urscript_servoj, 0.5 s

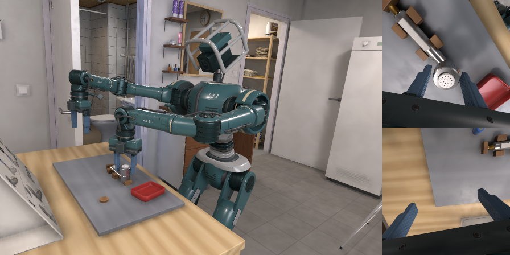R joints 97 49 -86 79 -87 100 -149, 532 -310 173, 1 1 -100, 0 100 1, 110. L joints 86 6 -88 76 86 -91 101, 481 -34 68, -1 0 -100, -52 86 0, 52. Torso joints 382. Base. Camera 963 755 467, -70 -67 -24, -70 71 7
servoj([1.6962, 0.8474, -1.4952, 1.3854, -1.5128, 1.7428, -2.5981]) # right
rq_move(0) # right
servoj([1.4932, 0.1013, -1.5291, 1.3196, 1.4933, -1.5843, 1.7579]) # left
rq_move(134) # left
set_torso([0.382])
set_base([0.000, 0.000, 0.0000])

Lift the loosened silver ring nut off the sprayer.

servoj([1.5045, 0.1037, -1.5452, 1.3208, 1.5107, -1.5702, 0.6247]) # left
set_base([0.000, 0.000, -0.0001])
